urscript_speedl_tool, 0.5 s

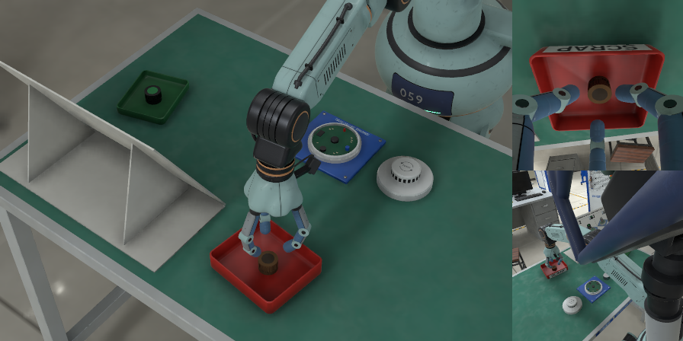R -5 1107 906, -7 99 -12, 23 -10 -97, 46, tips 0 -31 147, 27 15 146, -27 15 147. Base. Camera 1172, -2 72 69, 100 3 0

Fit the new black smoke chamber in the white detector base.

speedl(in_tool([0.053, -0.205, -0.047, 0.03, 0.04, -0.14]), a=5)
rq_move(172)
set_thumb([0.000, 0.000, 0.000])
set_index([0.000, 0.000, 0.000])
set_middle([0.000, 0.000, 0.000])
set_base([0.000, 0.000, 0.000])
